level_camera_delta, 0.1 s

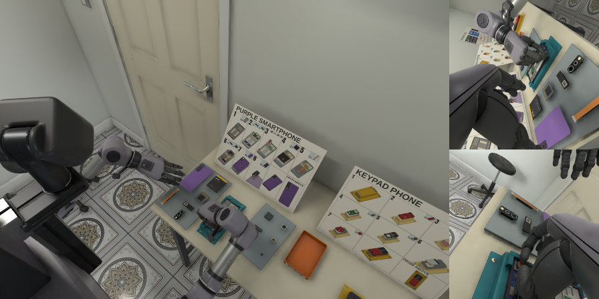R -62 993 466, -6 100 6, -65 -8 75, 0, tips 16 36 108, 22 55 109, 5 45 64, -12 42 57, -28 40 52. L -223 879 607, 37 82 43, -83 8 56, 96, tips 15 12 123, 26 -105 124, 5 -106 125, -16 -106 122, -40 -102 103. Base. Camera 1021, 0 76 64, 100 -1 0

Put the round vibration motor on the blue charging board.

R500500500500500500501t500499500i500501500m500500500r500500500l500500500 L500500500t500500500i500500500m500500500 B500500500
